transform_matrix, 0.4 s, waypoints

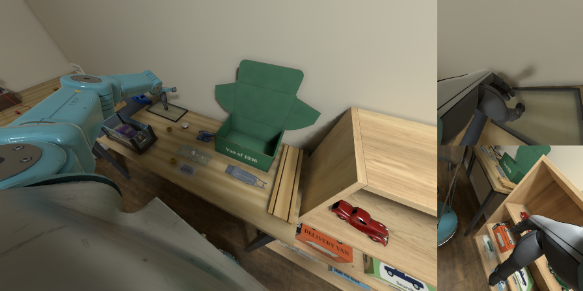R 200 -440 861, 1 1 -100, 77 64 1, 96, tips 15 -12 123, 21 106 124, 4 106 125. L 551 702 855, 6 8 -99, -61 -78 -10, 30, tips 15 -24 124, 22 -69 125, 4 -70 125. Base. Head 35 50. Camera 141 44 1332, 53 37 -77, 57 -82 0
right matrix: -0.639 0.769 0.005 0.200 0.769 0.639 0.006 -0.440 0.001 0.008 -1.000 0.861; gripper: 0.096; thumb: 0.015 -0.012 0.123; index: 0.021 0.106 0.124; middle: 0.004 0.106 0.125
left matrix: 0.789 -0.612 0.060 0.551 -0.615 -0.784 0.083 0.702 -0.004 -0.103 -0.995 0.855; gripper: 0.030; thumb: 0.015 -0.024 0.124; index: 0.022 -0.069 0.125; middle: 0.004 -0.070 0.125
base: 0.000 0.000 0.000
head: 0.611 0.874

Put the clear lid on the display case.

right matrix: -0.639 0.769 0.005 0.201 0.769 0.639 0.005 -0.440 0.001 0.007 -1.000 0.861
left matrix: 0.789 -0.612 0.060 0.551 -0.615 -0.784 0.083 0.702 -0.004 -0.102 -0.995 0.831; gripper: 0.015; thumb: 0.015 -0.031 0.124; index: 0.022 -0.060 0.125; middle: 0.004 -0.061 0.125
head: 0.593 0.873
